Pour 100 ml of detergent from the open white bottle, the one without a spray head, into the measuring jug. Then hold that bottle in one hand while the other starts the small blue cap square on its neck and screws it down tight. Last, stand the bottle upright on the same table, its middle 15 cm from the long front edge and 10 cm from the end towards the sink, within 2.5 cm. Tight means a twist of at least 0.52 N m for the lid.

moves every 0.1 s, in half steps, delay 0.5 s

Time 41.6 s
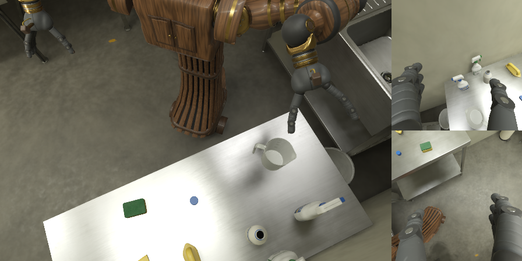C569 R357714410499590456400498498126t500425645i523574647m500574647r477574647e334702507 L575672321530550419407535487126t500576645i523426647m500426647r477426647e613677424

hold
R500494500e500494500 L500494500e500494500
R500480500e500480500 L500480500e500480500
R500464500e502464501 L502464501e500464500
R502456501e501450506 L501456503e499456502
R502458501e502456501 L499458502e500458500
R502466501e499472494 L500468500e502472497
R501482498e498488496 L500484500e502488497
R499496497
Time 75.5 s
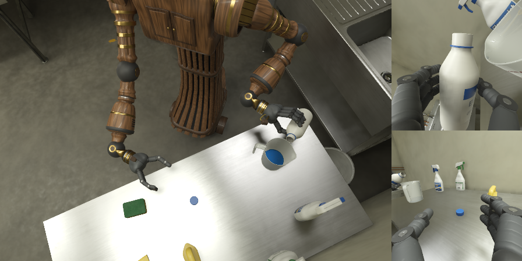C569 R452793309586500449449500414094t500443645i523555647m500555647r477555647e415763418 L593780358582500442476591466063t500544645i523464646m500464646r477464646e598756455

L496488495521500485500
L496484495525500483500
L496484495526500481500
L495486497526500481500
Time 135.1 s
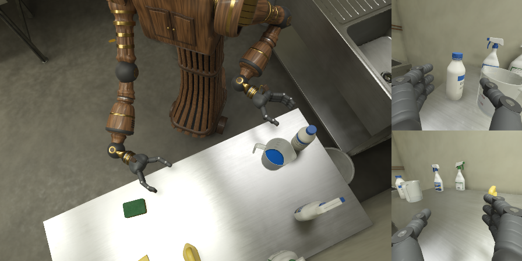C569 R452793308586500450450499414103t500439645i523560647m500559646r477559647e415761416 L582783375576500435435500424091t500556645i523446647m500447647r477447647e583758481

hold
hold
hold
hold
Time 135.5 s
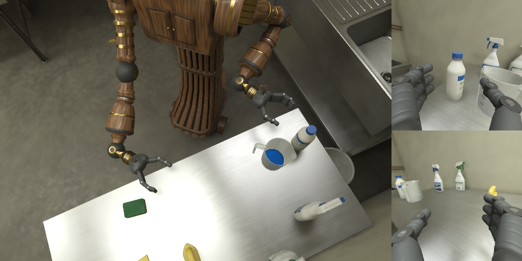C569 R452793308586500450450499414103t500439645i523560647m500559646r477559647e415761416 L582783375576500435435500424091t500556645i523446647m500447647r477447647e583758481

hold
hold
hold
hold
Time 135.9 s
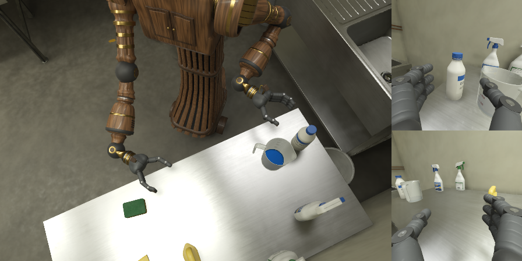C569 R452793308586500450450499414103t500439645i523560647m500559646r477559647e415761416 L582783375576500435435500424091t500556645i523446647m500447647r477447647e583758481

done
